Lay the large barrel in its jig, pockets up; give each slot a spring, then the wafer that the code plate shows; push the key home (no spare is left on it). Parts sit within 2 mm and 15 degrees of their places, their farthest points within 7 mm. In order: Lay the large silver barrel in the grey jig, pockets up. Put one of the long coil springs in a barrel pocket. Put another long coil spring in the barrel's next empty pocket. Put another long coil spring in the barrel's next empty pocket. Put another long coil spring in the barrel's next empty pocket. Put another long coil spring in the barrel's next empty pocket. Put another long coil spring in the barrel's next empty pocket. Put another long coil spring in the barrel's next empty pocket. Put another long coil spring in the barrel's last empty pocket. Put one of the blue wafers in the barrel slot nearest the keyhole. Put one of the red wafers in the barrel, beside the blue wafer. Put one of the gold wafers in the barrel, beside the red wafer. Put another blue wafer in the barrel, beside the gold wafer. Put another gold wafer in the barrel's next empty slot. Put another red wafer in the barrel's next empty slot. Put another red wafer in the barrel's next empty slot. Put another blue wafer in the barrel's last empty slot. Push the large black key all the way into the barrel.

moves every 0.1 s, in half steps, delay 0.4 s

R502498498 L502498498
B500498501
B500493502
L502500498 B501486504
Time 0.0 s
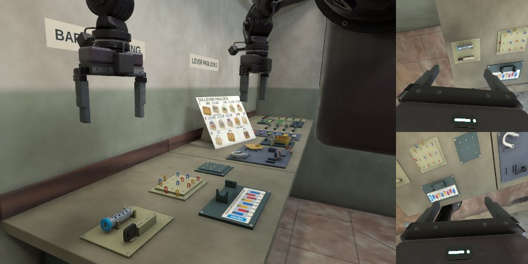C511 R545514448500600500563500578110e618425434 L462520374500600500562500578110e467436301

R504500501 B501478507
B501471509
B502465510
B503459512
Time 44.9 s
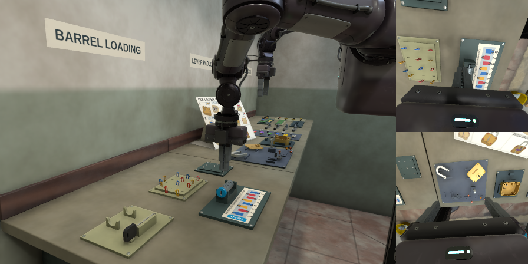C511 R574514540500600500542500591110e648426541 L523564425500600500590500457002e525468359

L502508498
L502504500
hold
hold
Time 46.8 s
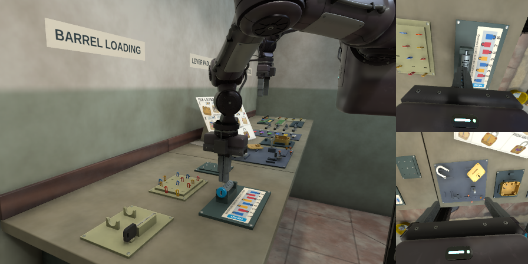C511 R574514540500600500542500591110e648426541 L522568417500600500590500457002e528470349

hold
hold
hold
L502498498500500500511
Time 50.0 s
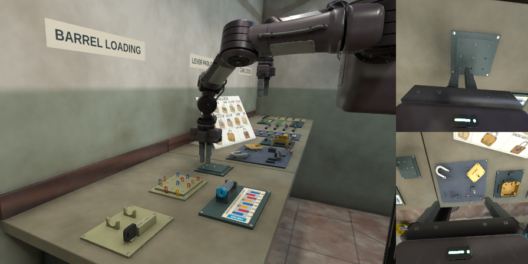C511 R574514540500600500542500591110e648425541 L510576480501600500590499457013e529478414

hold
hold
hold
hold
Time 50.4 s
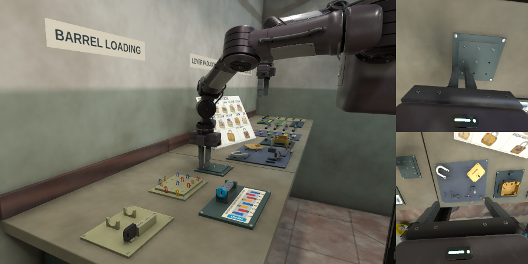C511 R574514540500600500542500591110e648425541 L509579481500600500590500457013e530480416

hold
L503498495
hold
L501498496
hold
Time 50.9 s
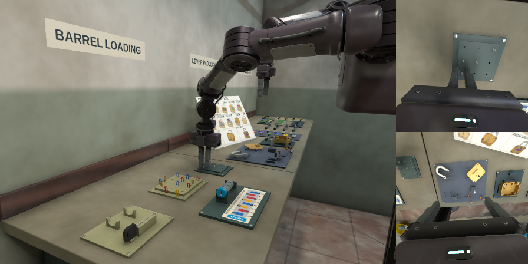C511 R574514540500600500542500591110e648425541 L509579481500600500590500457013e530480416

hold
hold
L501498496500500500487
hold
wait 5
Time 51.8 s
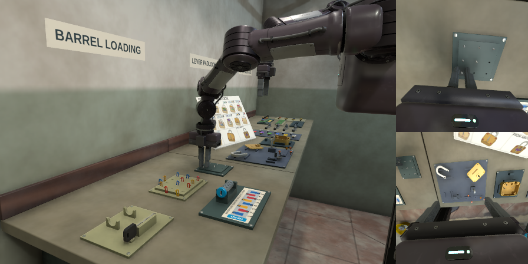C511 R574514540500600500542500591110e648425541 L509579480500600500590500457013e530480415

L503496497
L503492497
L502486498
L503476487
L508466470
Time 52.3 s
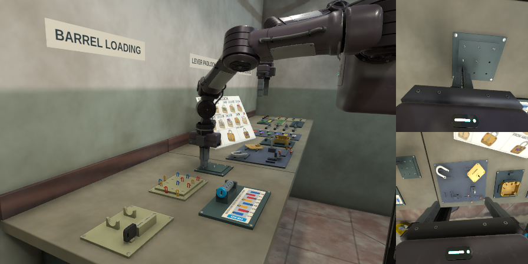C511 R574514540500600500542500591110e648425541 L509579480500600500590500457002e530480415

L513464448
L517466429
L521472416
L522476413e480478418
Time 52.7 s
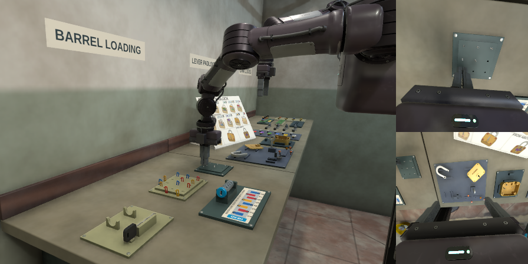C511 R574514540500600500542500591110e648425541 L510576480500600500590500457002e529478414

L525480415e488464425
L525482415e495464428
L522486413
L524488411
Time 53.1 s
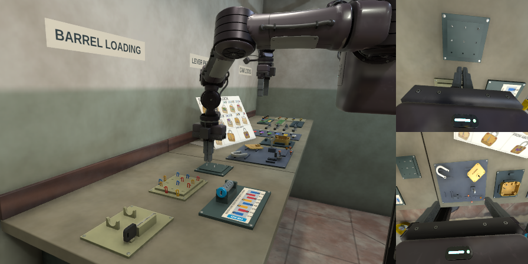C511 R574514540500600500542500591110e648425541 L513569466500600500590500457002e523473397

L522488411
L522492411
L522496413
L521500418
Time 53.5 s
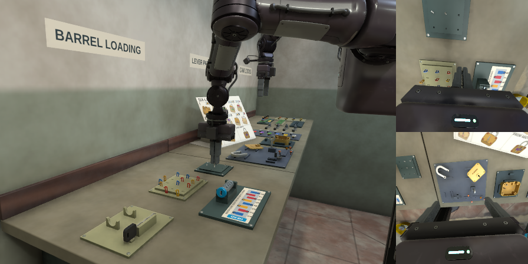C511 R575514540500600500542500591110e648426541 L518565447500600500590500457002e522467379

L518504433
L514510452e514500462
L508514472
L504512491
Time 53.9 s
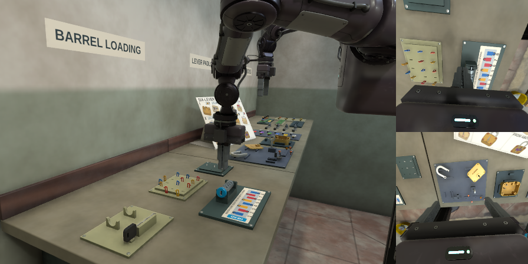C511 R574514540500600500542500591110e648426541 L523563427500600500590500457002e525466359

L502508498
L500504500
hold
hold
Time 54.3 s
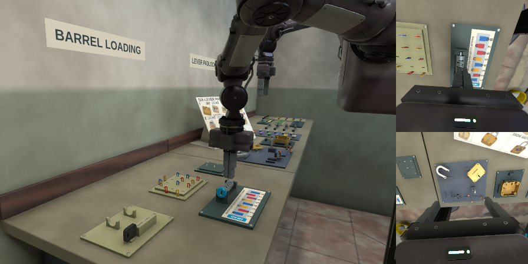C511 R574514540500600500542500591110e648425541 L526566416500600500590500457002e528467349

hold
hold
hold
hold
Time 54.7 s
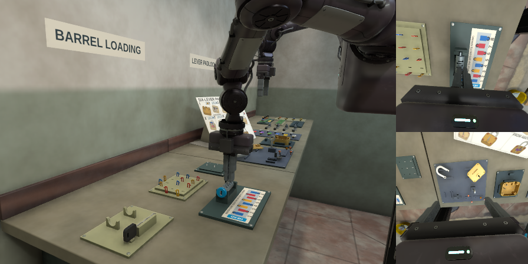C511 R574514540500600500542500591110e648425541 L526567416500600500590500457002e528467349

L502500500
L502500502
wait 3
L502502498
L502506498
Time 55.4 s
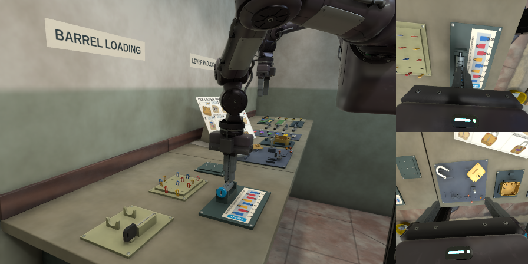C511 R574514540500600500542500591110e648425541 L526567417500600500590500457002e528467350

L502506498
L502504500
L502504500
L502504500
L502504498
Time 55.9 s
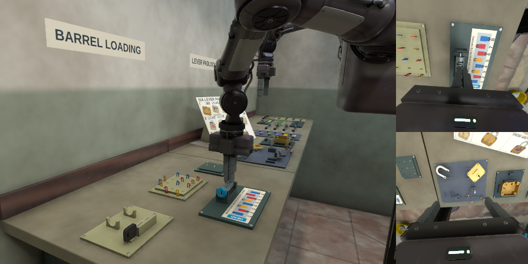C511 R574514540500600500542500591110e648425541 L526568417500600500590500457002e528468350

L502504498
hold
hold
hold
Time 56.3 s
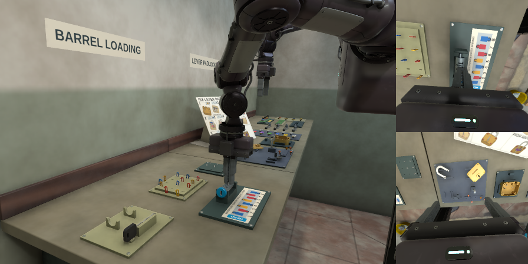C511 R574514540500600500542500591110e648425541 L526569417500600500590500457002e528468350

L500498500500500502511
hold
L502500500500500500500
hold
hold
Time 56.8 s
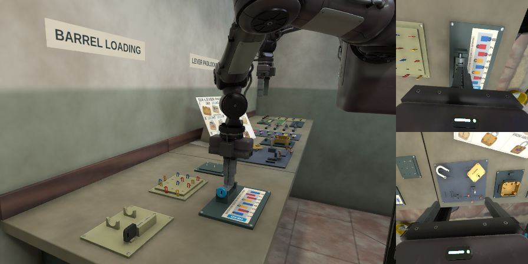C511 R574514540500600500542500591110e648425541 L526570417500600500590500457002e528468350

L502498498
L502494498
L502486498
L500480510
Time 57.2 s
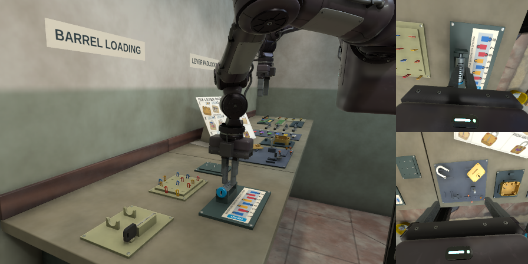C511 R574514540500600500542500591110e648425541 L526570417500600500590500457013e528468350

L500480529
L499486551
L496494575
L494500587e476498589
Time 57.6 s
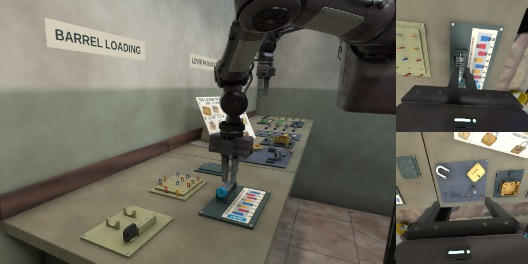C511 R574514540500600500542500591110e648425541 L525568417500600500590500457013e528468350

L495504589e482500590
L495504589e488506588
L496506587e492508588
L496508587
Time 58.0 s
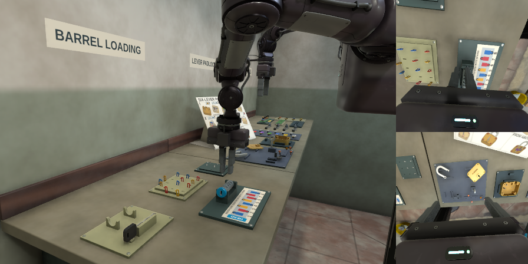C511 R574514540500600500542500591110e648425541 L524566430500600500590500457013e524467360

L494512587
L494516585
L494514585
L495518583
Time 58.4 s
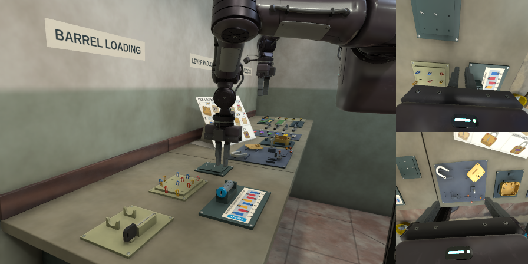C511 R574513540500600500542500591110e648425541 L523567450500600500590500457013e521468381

L495520581
L496524566
L498524546
L497522523
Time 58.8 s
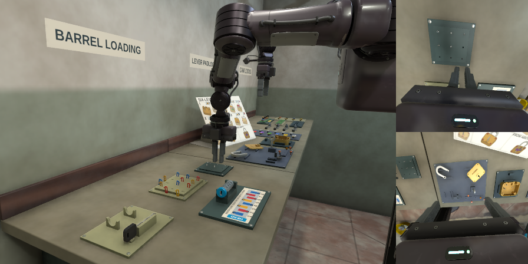C511 R574514540500600500542500591110e648424541 L521571470500600499590500457013e524472400

L499518506
L502512498
L501506496
hold
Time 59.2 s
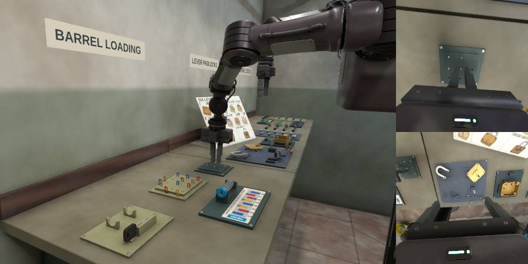C511 R574514540500600500542500591110e648424541 L520576484500600499590500457013e530477416

L502500498
hold
hold
hold
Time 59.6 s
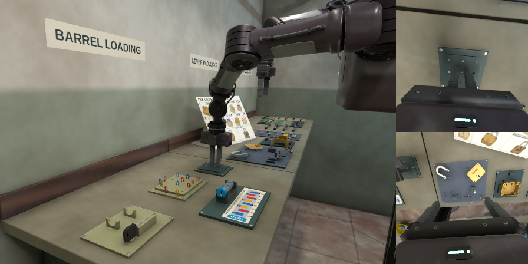C511 R574514540500600500542500591110e648424541 L520579484500600500590500457013e532479418

hold
hold
L501498494
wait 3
L502498498500500500487
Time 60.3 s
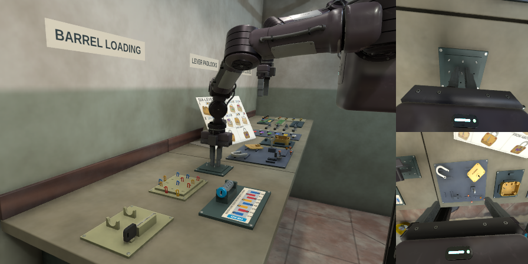C511 R574514540500600500542500591110e648424541 L520579484500600500590500457013e532479418

hold
hold
hold
hold
hold
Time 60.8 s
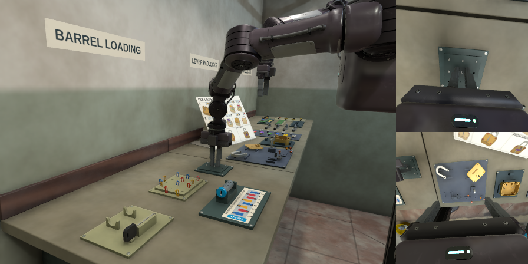C511 R574514540500600500542500591110e648424541 L520579484500600500590500457013e531479417

hold
L502496498
L502492498
L502486498
L501476487
L502466469
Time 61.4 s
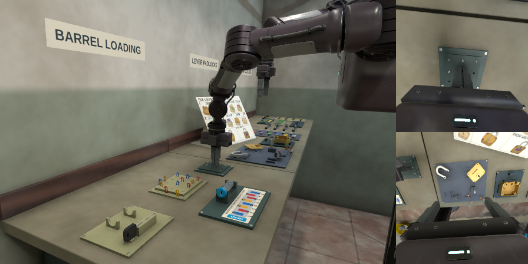C511 R574514540500600500542500591110e648424541 L520579484500600500590500457002e531479417

L503464446
L505466427
L505472417
L506476413
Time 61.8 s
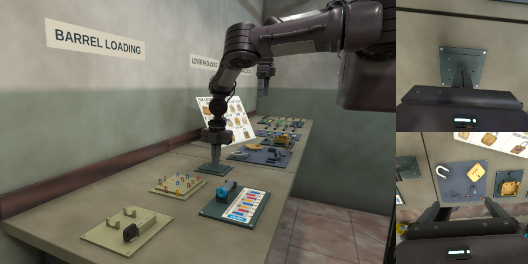C511 R574514540500600500542500591110e648424541 L520576484500600500590500457002e531477416

L506480413e483480422
L506484413
L505486411
L505488409
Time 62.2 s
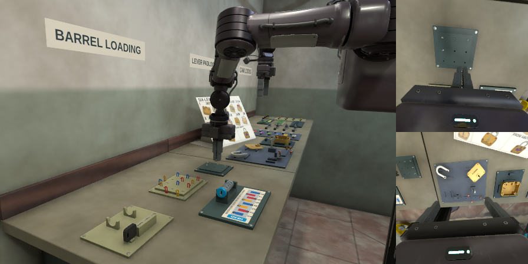C511 R574514540500600500542500591110e648424541 L521569469500600500590500457002e524472400

L505488409
L505492411
L506496413
L505500417e519496426
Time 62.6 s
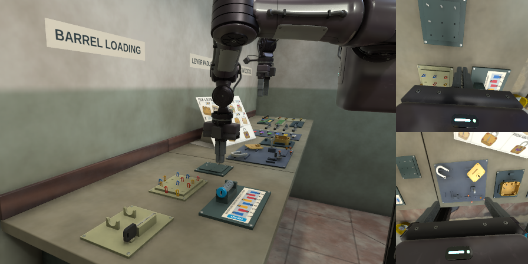C511 R574514540500600500542500591110e648424541 L522565450500600500590500457002e521469381

L504504432e518496441
L504510452e514500458
L502514473
L501512487
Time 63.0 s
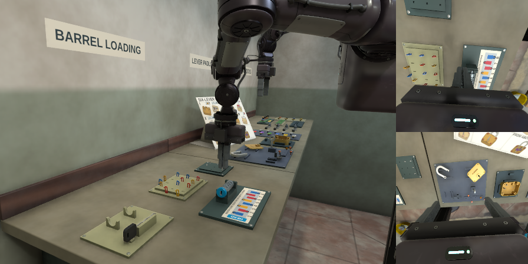C511 R574514540500600500542500591110e648424541 L523564430500600500590500457002e524468362

L502508498
L502504500
hold
L502500500
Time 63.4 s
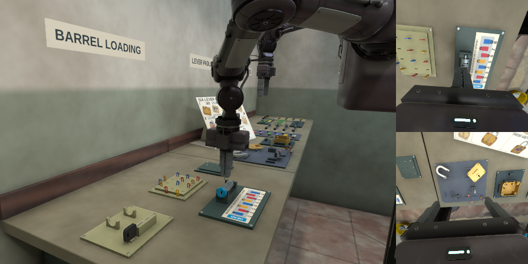C511 R574514540500600500542500591110e647424541 L523566419500600500590500457002e527468352

hold
hold
hold
hold
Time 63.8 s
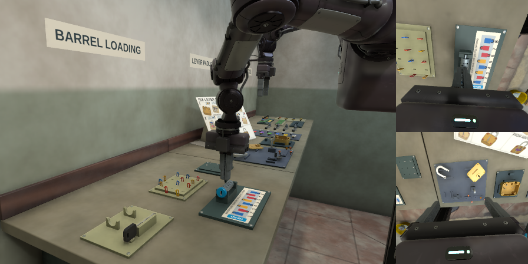C511 R574514540500600500542500591110e648424541 L523567419500600500590500457002e527468352

hold
L502498500
L502498502
hold
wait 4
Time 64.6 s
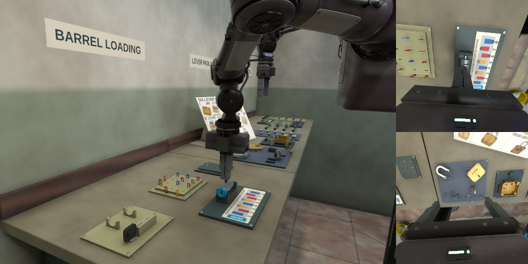C511 R574514540500600500542500591110e648424541 L523567419500600500590500457002e527468352

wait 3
L502502498
L502506498
L502506500
L502504500
L502504498
L502504498
L502504498
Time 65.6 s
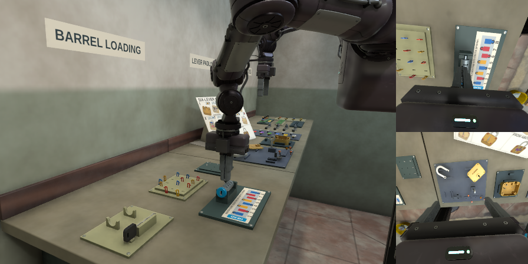C511 R574514540500600500542500591110e648424541 L523568419500600500590500457002e527469352

L502504498
hold
hold
hold
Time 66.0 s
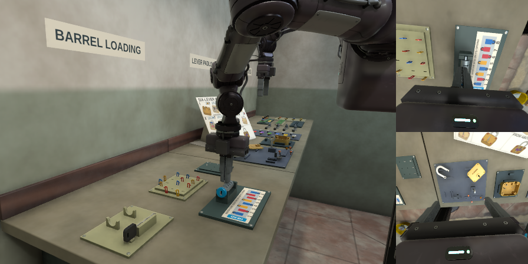C511 R574514540500600500542500591110e648424541 L523569419500600500590500457002e527469352

L502498500500500500511
hold
hold
hold
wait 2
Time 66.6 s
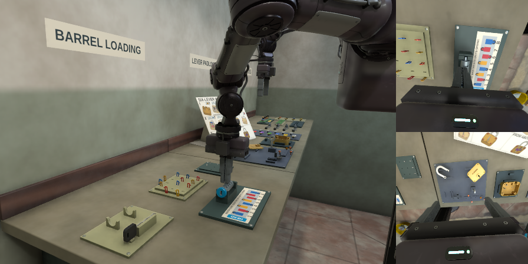C511 R574514540500600500542500591110e648424541 L523570419500600500590500457007e527470353

L502494498
L502486498
L504482509
L506482529
L507486554
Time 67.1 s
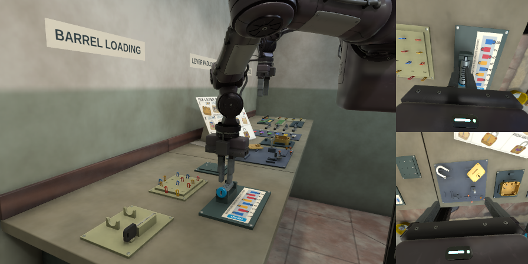C511 R574514540500600500542500591110e648424541 L523570419500600500590500457013e527470353

L508492576
L511498588e479498591
Re494500499 L513504591
L513506589
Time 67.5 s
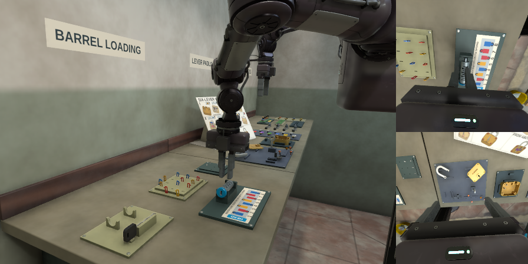C511 R574514539500600500542500591110e648424541 L524566422500600500590500457013e526468355

L513508587e497510591
L511506588e503508591
L513510587e512512592
L513514587e517514590
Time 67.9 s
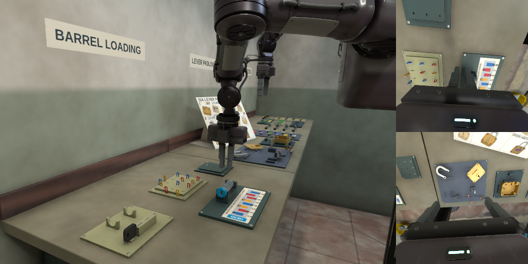C511 R574514540500600500542500591110e647424542 L525566441500600500590500457013e522469373

L511514588
L510518584
L509522582
L508524566
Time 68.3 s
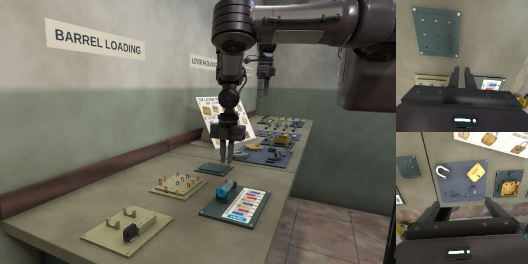C511 R574514540500600500542500591110e648424541 L528569464500600499590499457013e524472399

L506524546
L505522523
L501518506
L500512498
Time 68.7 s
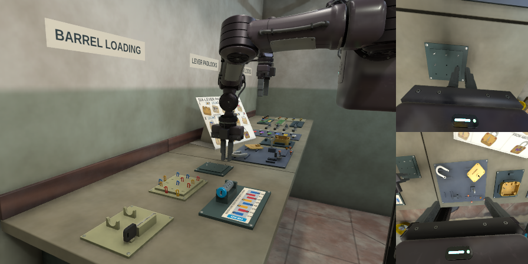C511 R574514540500600500542500591110e648424542 L530573481500600499590499457013e529476413

L501506496
L502502498
hold
hold
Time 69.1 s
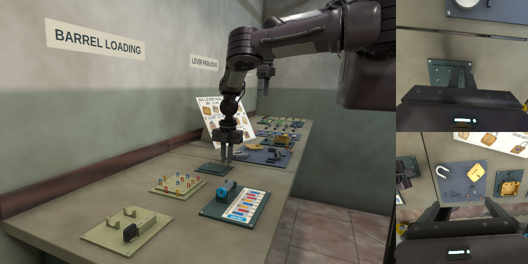C511 R574514540500600500542500591110e648424541 L531578488500600499590500457013e533479420

hold
hold
hold
L501498496
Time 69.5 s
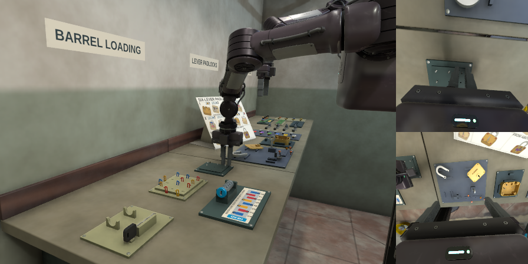C511 R574514540500600500542500591110e648424541 L531579488500600500590500457013e534480421

L501498494
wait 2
L502498498
hold
L502498498500500500487
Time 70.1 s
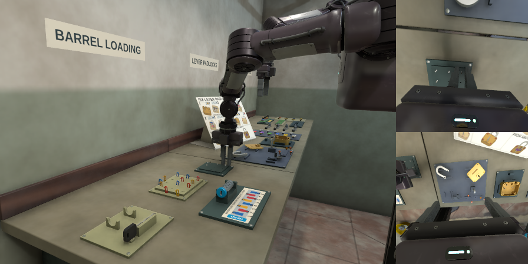C511 R574514540500600500542500591110e648424541 L531579488500600500590500457013e533480420

hold
hold
hold
hold
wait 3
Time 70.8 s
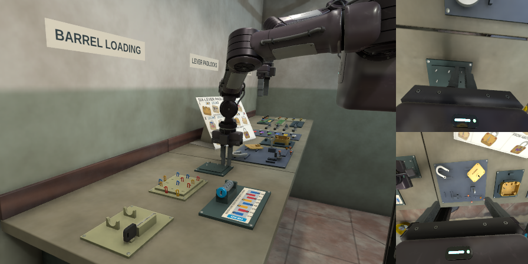C511 R574514540500600500542500591110e648424541 L531579488500600500590500457008e533480420

L502494498
L501488496
L501482494
L499472478
L499464457
L498464433e468474437
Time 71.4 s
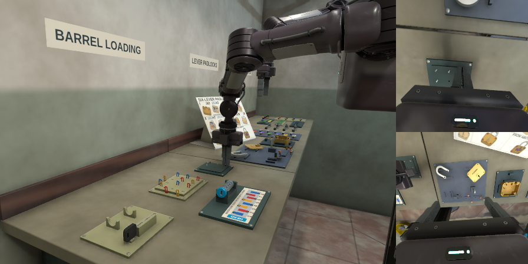C511 R574514540500600500542500591110e648424541 L531578488500600500590500457002e533479420

L496470415e468462427
L495474409e472458426
L497478409e477468421
L497482409e483476420
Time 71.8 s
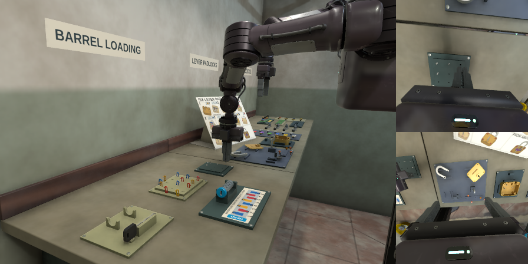C511 R574514540500600500542500591110e648424541 L530572482500600500590500457002e528475411

L496486407
L496486407500500500500
L496488407
L496490407
